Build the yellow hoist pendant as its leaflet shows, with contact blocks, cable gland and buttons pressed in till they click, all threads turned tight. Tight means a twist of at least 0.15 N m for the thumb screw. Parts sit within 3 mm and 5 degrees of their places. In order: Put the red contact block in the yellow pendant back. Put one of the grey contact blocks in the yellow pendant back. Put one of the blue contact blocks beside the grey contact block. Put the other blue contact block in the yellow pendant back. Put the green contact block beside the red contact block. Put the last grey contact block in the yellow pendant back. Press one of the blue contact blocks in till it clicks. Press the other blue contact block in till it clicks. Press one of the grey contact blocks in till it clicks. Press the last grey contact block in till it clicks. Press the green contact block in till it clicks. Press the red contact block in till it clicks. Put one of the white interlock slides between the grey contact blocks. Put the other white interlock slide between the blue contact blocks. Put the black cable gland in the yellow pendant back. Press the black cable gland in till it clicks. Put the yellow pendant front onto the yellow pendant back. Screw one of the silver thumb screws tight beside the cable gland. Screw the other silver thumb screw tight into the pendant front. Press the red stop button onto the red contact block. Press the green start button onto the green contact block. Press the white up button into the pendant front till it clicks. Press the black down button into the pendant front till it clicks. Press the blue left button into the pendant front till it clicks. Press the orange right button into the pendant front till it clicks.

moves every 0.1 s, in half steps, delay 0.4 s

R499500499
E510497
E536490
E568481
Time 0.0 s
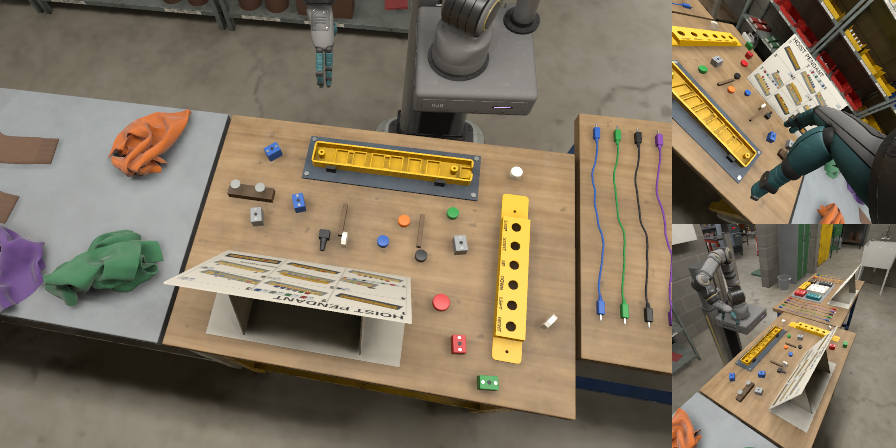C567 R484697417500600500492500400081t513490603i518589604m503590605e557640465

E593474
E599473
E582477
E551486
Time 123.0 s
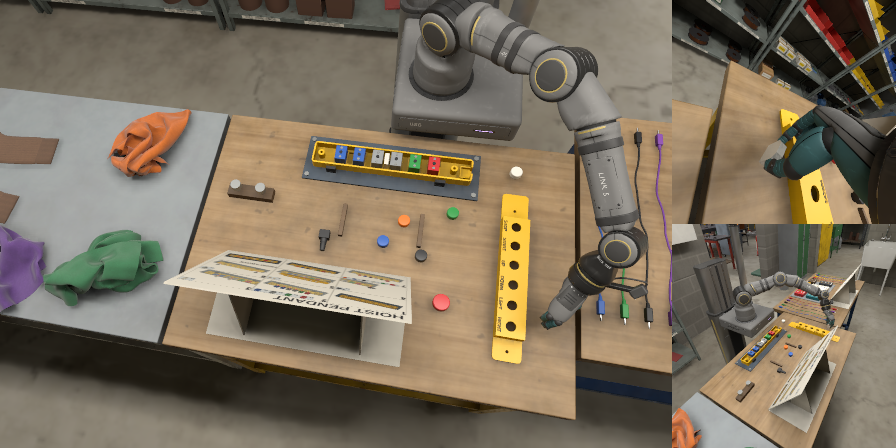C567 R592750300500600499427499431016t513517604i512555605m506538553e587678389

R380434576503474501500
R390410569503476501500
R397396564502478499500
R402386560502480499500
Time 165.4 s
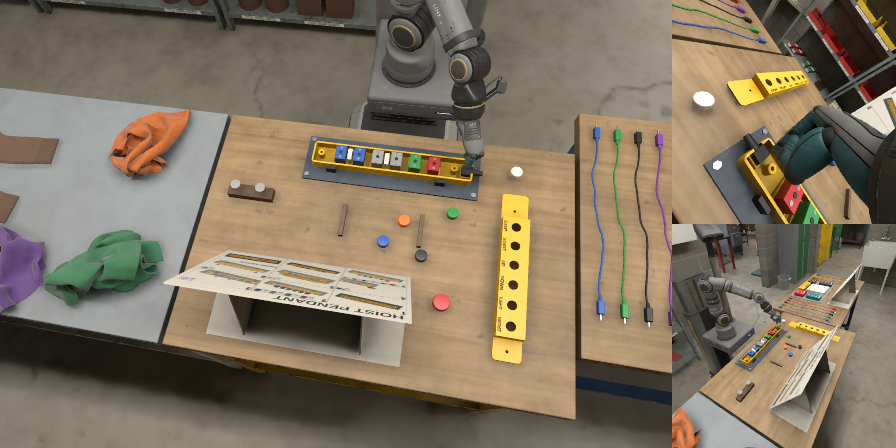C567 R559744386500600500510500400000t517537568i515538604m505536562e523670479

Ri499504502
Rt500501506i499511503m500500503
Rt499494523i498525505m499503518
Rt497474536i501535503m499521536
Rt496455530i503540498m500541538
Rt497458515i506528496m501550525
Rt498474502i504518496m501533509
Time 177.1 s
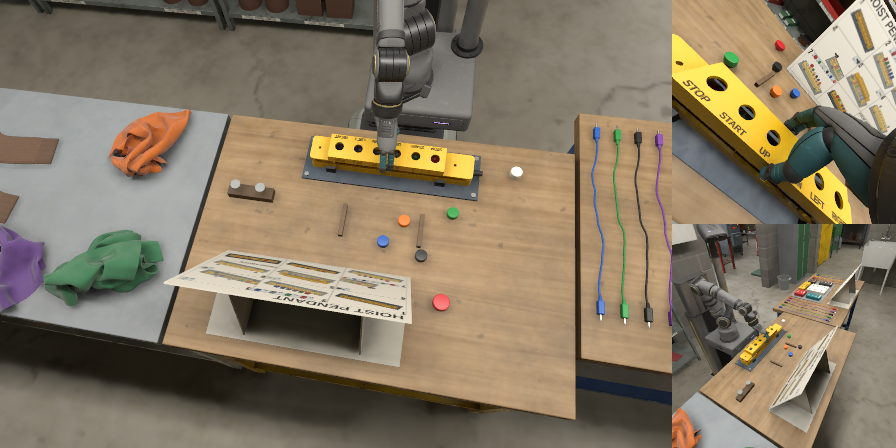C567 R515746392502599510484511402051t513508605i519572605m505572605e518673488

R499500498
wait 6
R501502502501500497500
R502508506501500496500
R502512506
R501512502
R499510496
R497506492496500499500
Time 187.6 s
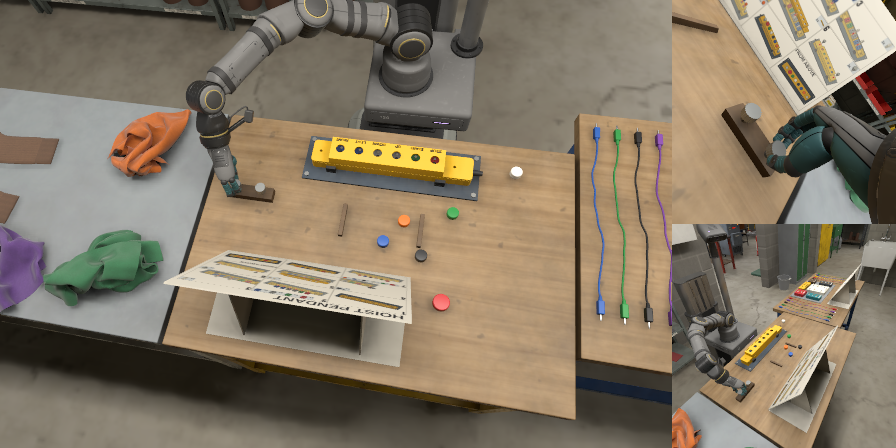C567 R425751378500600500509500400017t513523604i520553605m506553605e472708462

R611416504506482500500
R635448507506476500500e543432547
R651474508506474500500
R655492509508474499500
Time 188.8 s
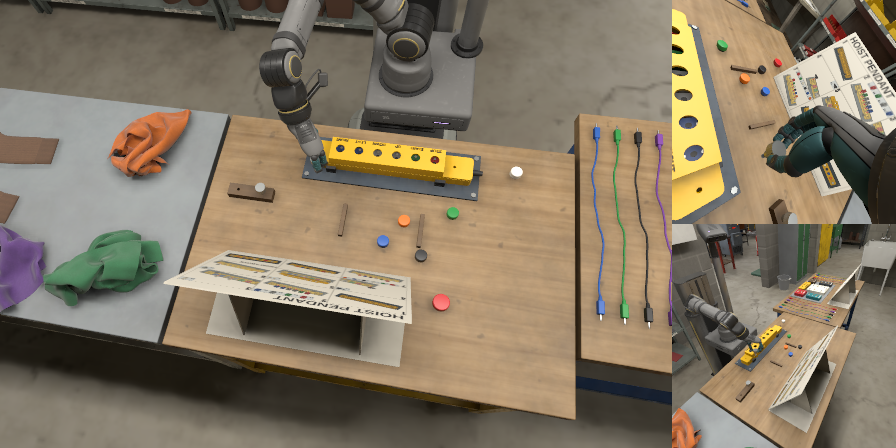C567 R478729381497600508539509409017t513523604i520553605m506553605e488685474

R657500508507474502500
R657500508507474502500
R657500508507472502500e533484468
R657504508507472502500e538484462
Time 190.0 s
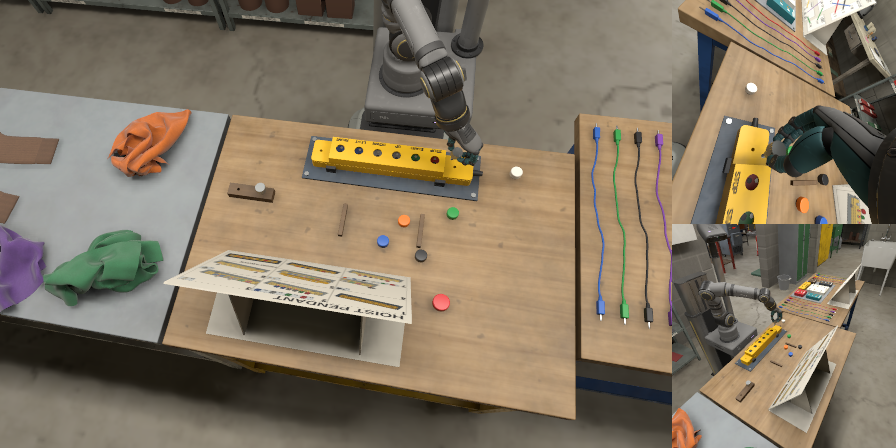C567 R553734385485598516574521436017t513523604i520553605m505553605e509673465

hold
hold
hold
hold
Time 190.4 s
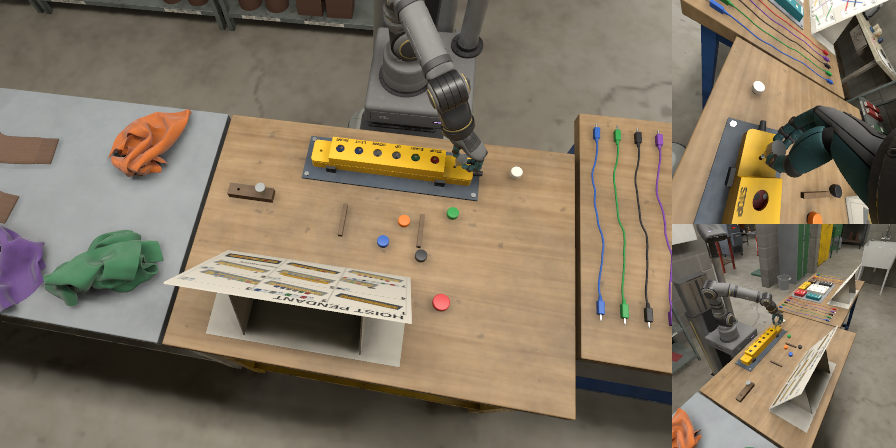C567 R555741385485598516575522437017t514523604i520553605m505553605e512673462

hold
R497502499
R496504499
R496506501t501515496
R496508501
R499506498499500498500
R499504498496500495500
R496502501490500489500
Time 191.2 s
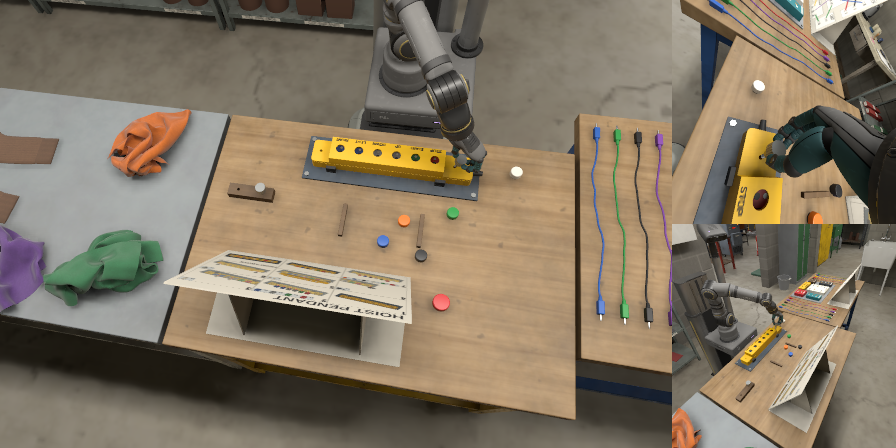C567 R555742385485598516575521437017t514523604i520553605m505553605e512673462

R491502505485500480500
R486504509482500477500
R486504509482500477500
R490502508487500486500
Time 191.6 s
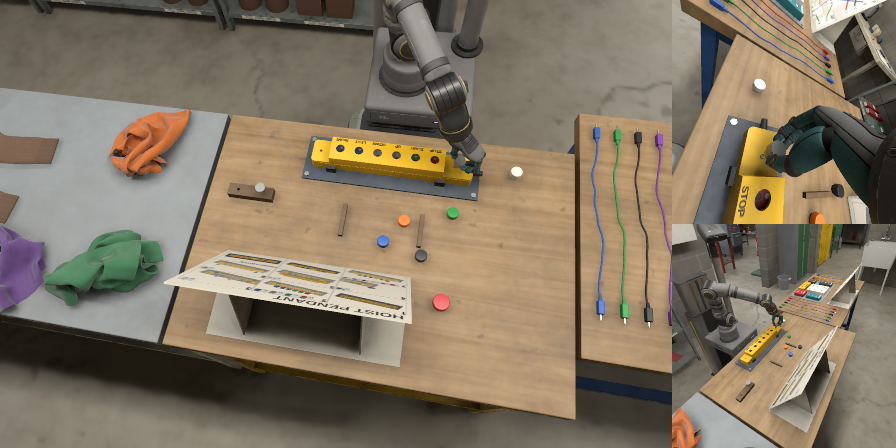C567 R555743385486598515575520437017t514523604i520553605m505553605e511673462

R495500504493500492500
hold
Rt500515495m500493497
hold
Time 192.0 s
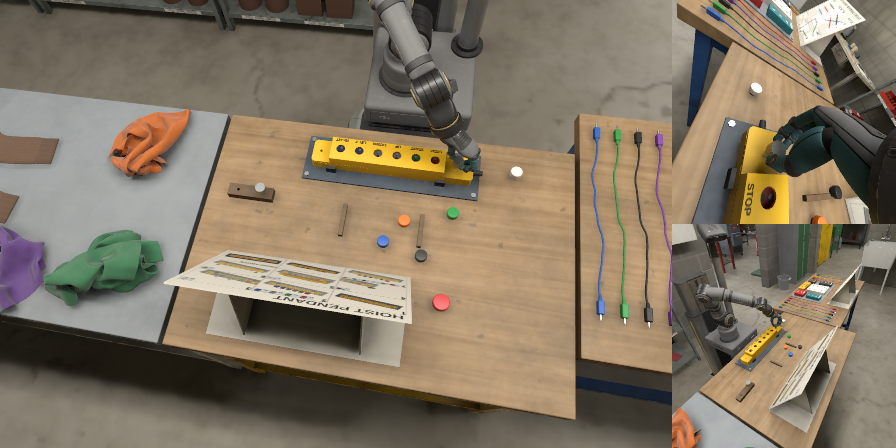C567 R554744386498600506577505436017t514523604i520553605m505553605e502676467

hold
R498502501498500501500
R497506503494500502500
hold
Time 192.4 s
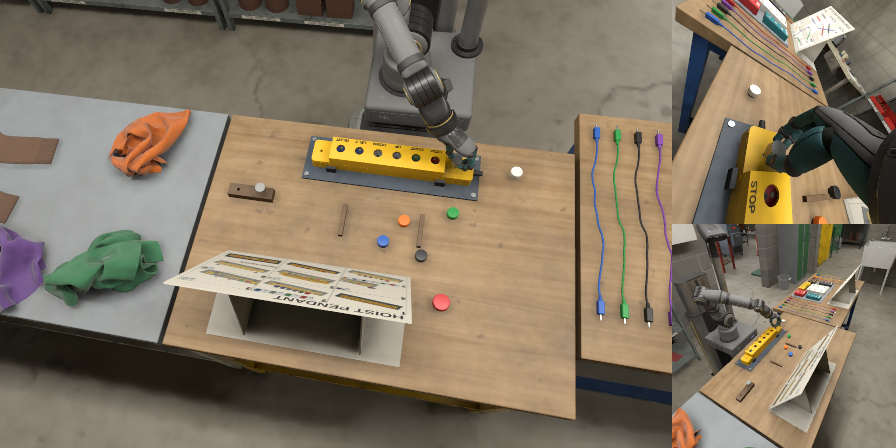C567 R553744386501600502577501436017t514523604i520553605m505553605e499677469

R498504501498504501500
R498502501500524500500
R498500501500548500500
R498500501500566500500
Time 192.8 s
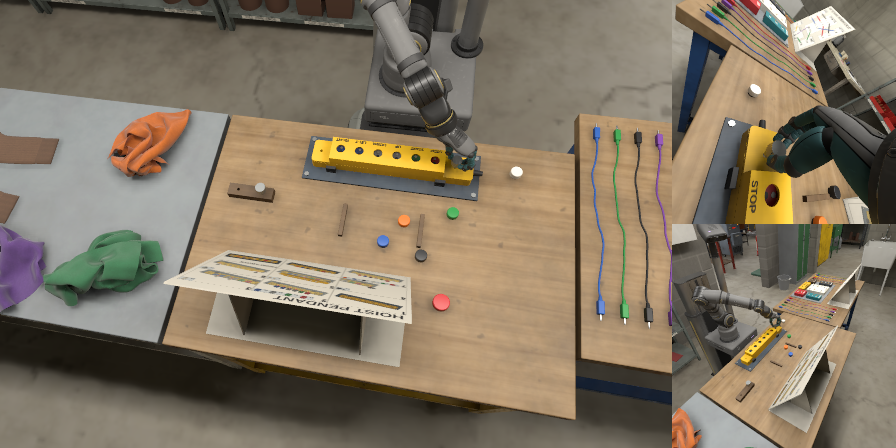C567 R553744386501600501577500436017t513523604i520553605m505553605e499677469

R498500501500572500500
R497502499500574500500
R497502499500574500500
R497500499502574499500t503513496i498491497e562488521
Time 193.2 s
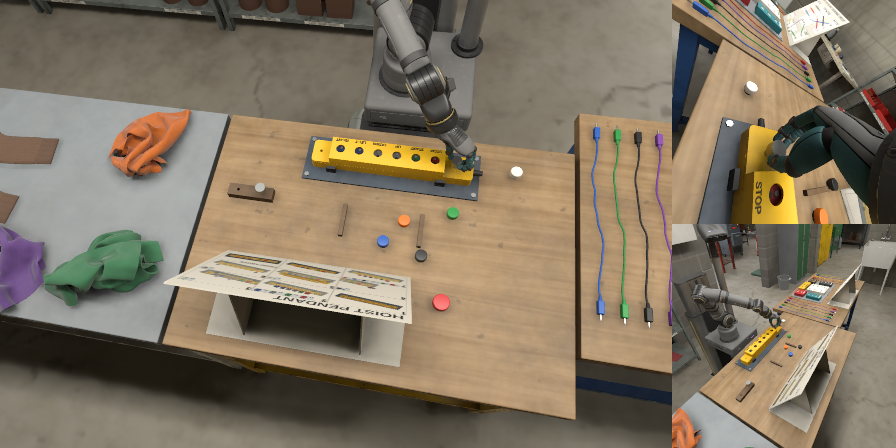C567 R553745386500600500569500428017t512524604i520553605m505554605e502676472

R498500501502570499500
R497500499500552500500
hold
hold
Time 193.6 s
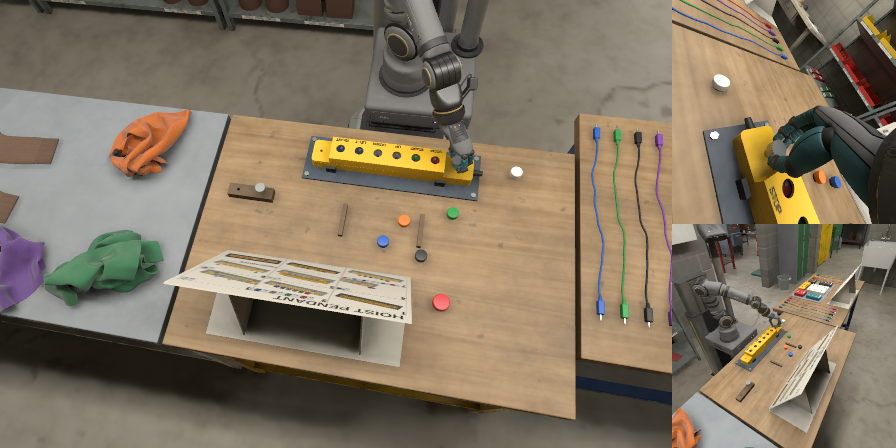C567 R553745386500600500533500406017t512524604i520553605m505554605e515672479

hold
hold
hold
Rt501507499i499495499m500496499
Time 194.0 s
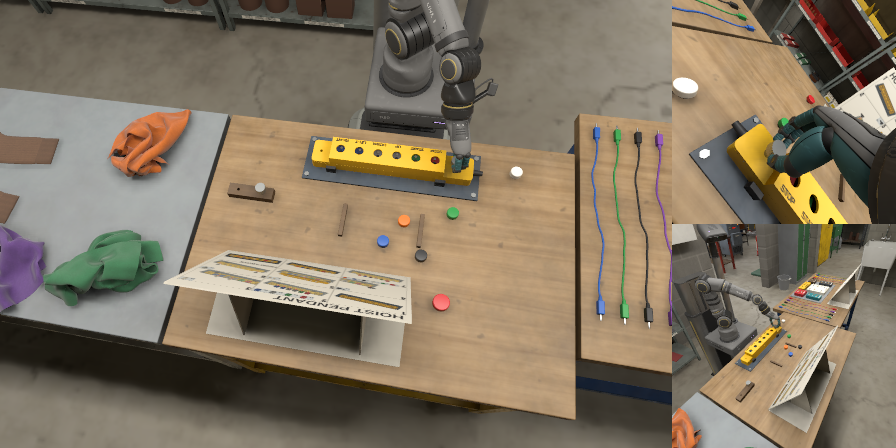C567 R553745386500600500501500400017t513524604i520553605m505553605e522671481

Rt499500500i500499500m500499500
Rt500499500i500501500m500501500
Rt500499500i500502500m500502500
Rt500498500i500502500m500502500
Rt500498500i500502500m500503500
Ri500502500
Rt500500499
Rt501500500i500502500m500501500
Rt500500501m500501500
R491500492t500499501
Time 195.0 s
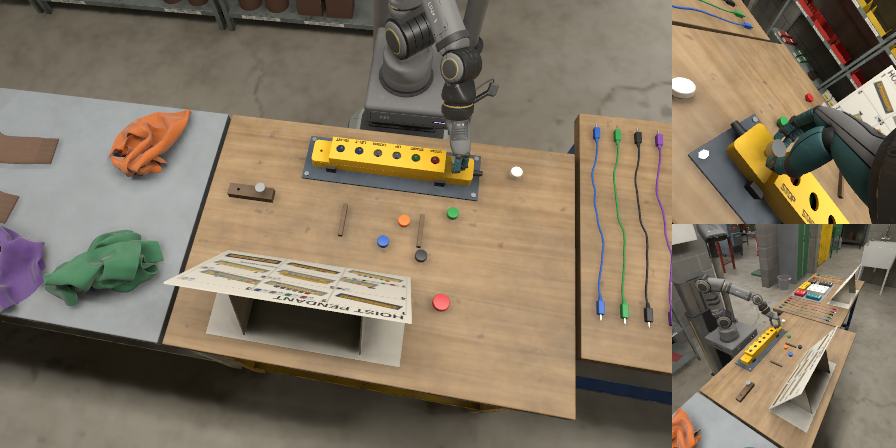C567 R553745386500600500500500400023t513521604i520556606m505557605e522671481

R476500479
R488500472
R528500478
R551500502
R543500534t503507500
R510500547t506511499
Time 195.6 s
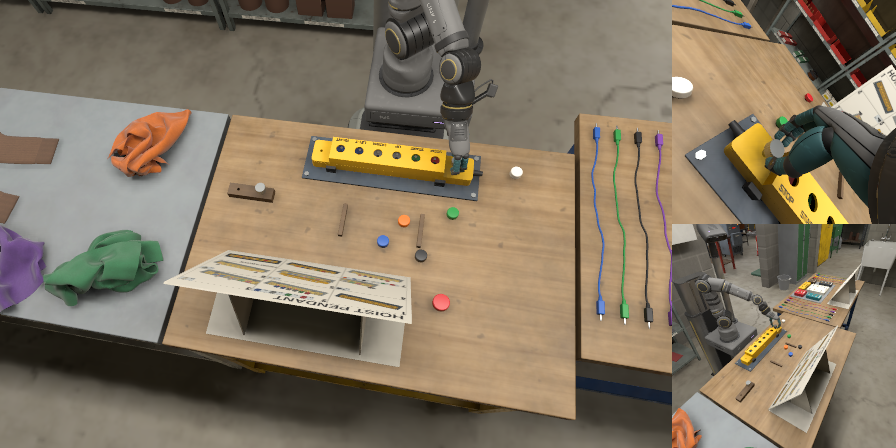C567 R552745385500600500500500400026t513520605i520558606m505558605e523671480

R476500540t502505500
R457500517t501501500
R446502503t500499500
R455502486m499490498
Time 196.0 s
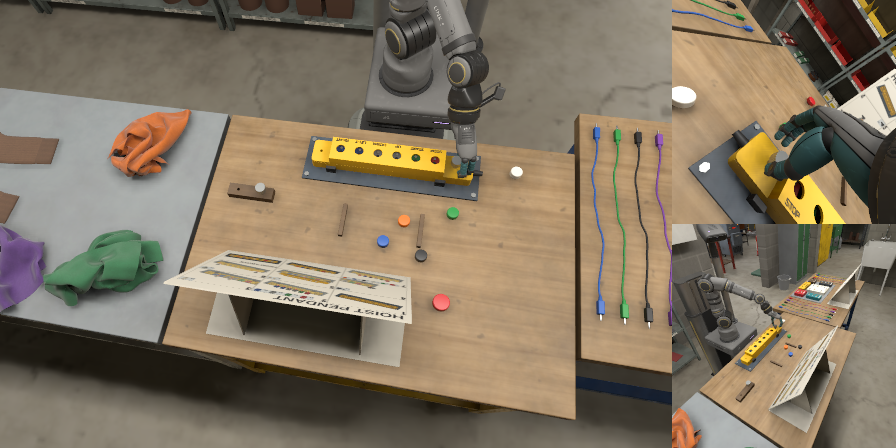C567 R557745385500600500500500400029t511517605i520558606m505558605e524670478

R470502462i498494499m499492498
R505502454t500499500i497492498m500498499
R548500462m500501500
R562500496i500499500
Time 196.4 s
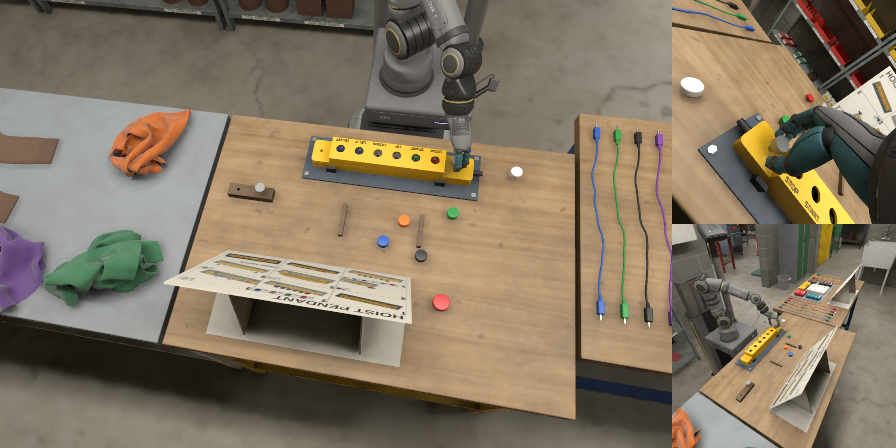C567 R552745389500600499501499400030t513521605i522564606m506564607e521671484

R547498533t504503500i501501501
R514500546t508508500e472508537
R477500537i500501500
R458500519t501501500
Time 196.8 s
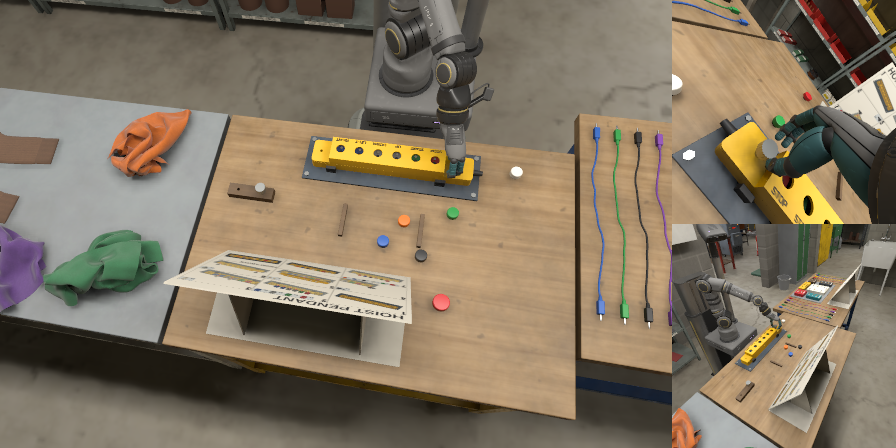C567 R551745383500600500500500400028t509517605i519557605m505557605e524670479

R446502503
R453502486t499500500m499491498
R470502462i498494499m499492498
R505502454i498492499m500498500
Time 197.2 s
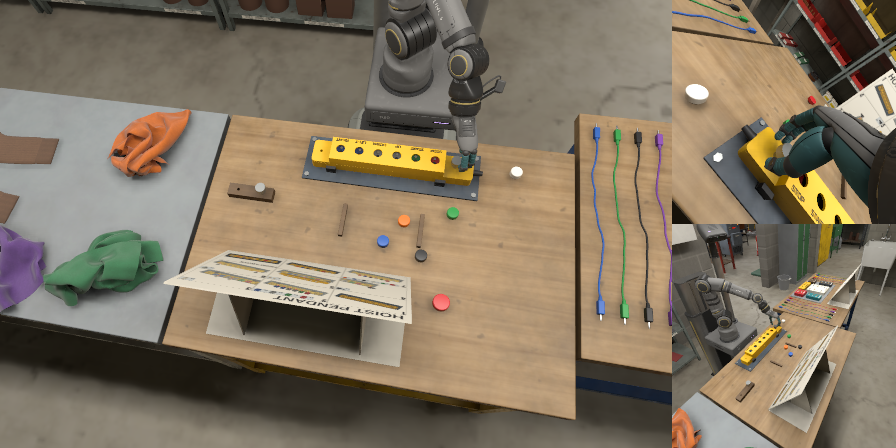C567 R556745389500600499500499400028t513520605i520558606m506563606e521671482

R549500464
R561500498i500499500m500502501
R547498533t505503500i501501500m500501500
R514500546t509508500
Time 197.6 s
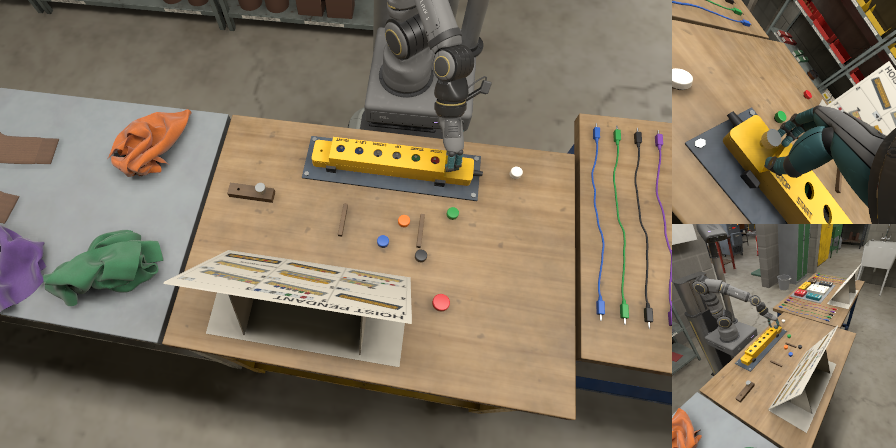C567 R549745387500600500500500400026t513520605i520561605m505558605e520671482

R477500537t503504500
R455500517t500501500
R446502503
R452502484m499490498
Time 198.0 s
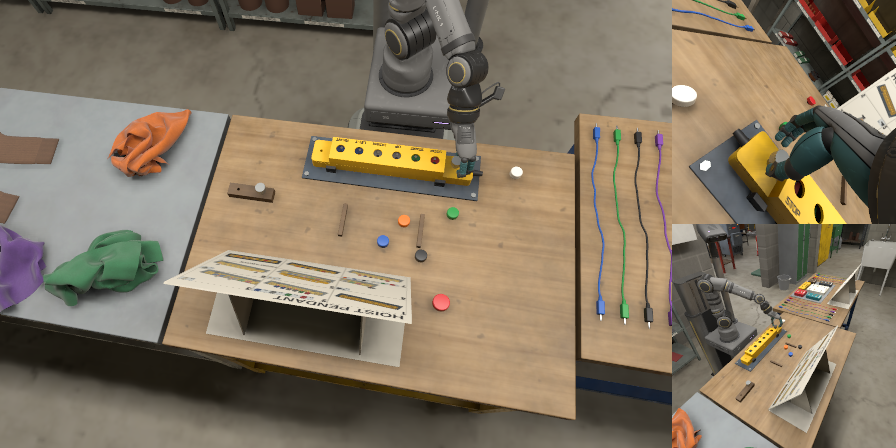C567 R557745385500600500500500400028t510517605i520558605m505558605e524670478

R470502462i498494500m499491498
R505502454i497492500m500498500
R549500464i499497500
R563500498m500502501
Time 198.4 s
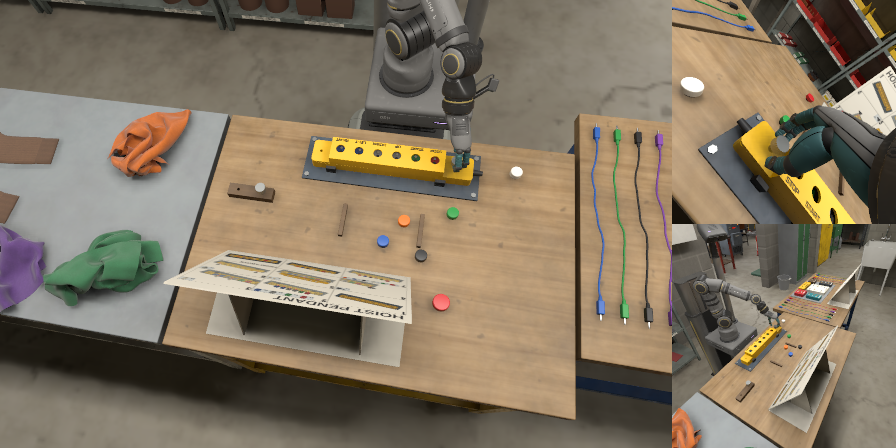C567 R552745389500600499501499400031t513521605i522564606m506564606e520672484

R547500533i500501500
R511500545t508508500m500501500
R475500538e466510537
R455500517t501501500
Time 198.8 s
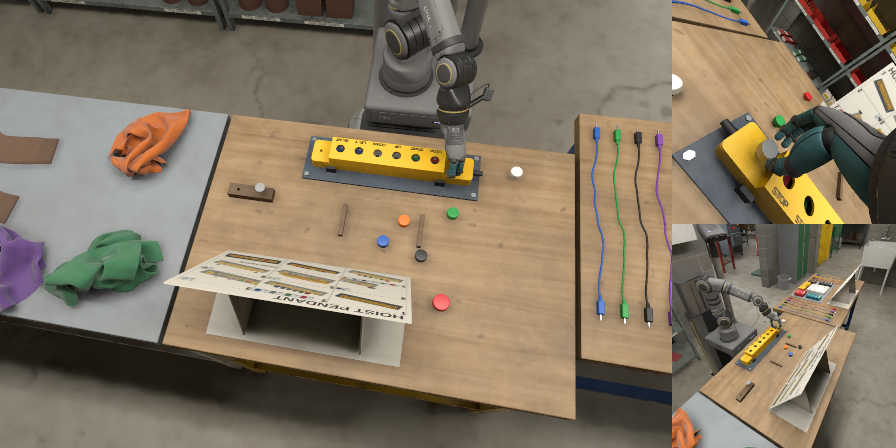C567 R551745384500600500500500400028t508517605i520558606m505557605e523670478

R446502503
R453502486m499491498
R471502463i499493499m500492498
R507500453i499491498m500498499
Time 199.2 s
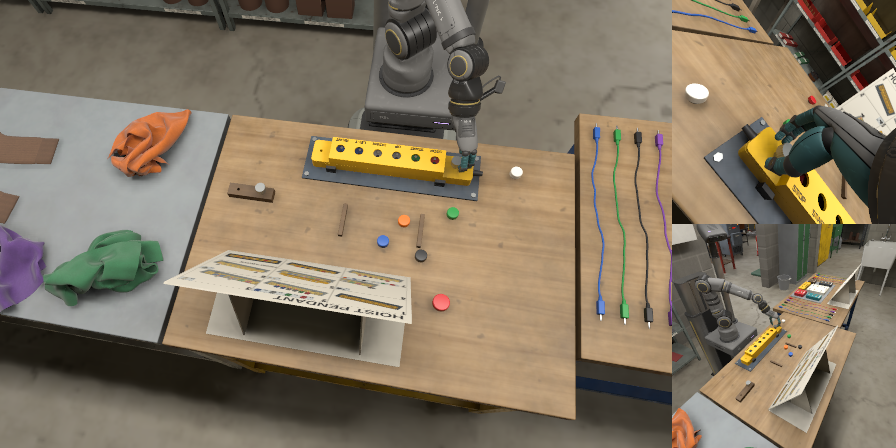C567 R556745389500600499500499400028t513520605i520559606m506564607e521671482

R548500462i500497499
R560500496m500502501
R547500533i500502501
R514500546t508508499
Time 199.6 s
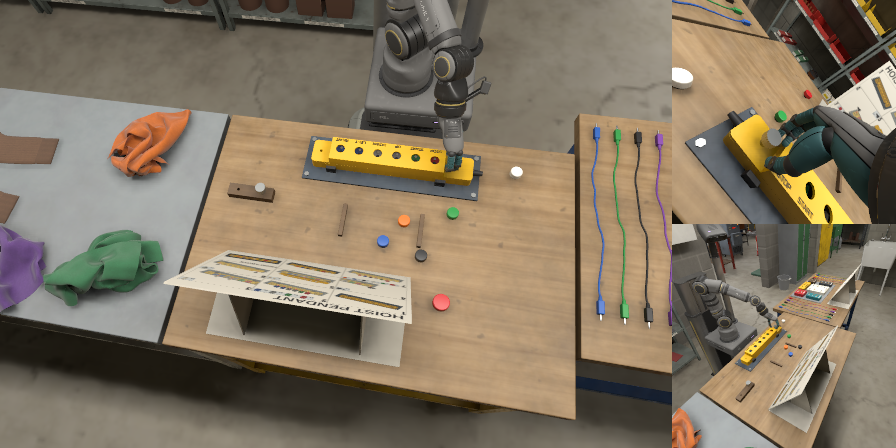C567 R549745387500600500500500400026t513520605i520561606m505558605e519671482

R477500537t503504499i500501500
R455500517t501501500
R446502503t499500500m499495498
R453502486m499491497
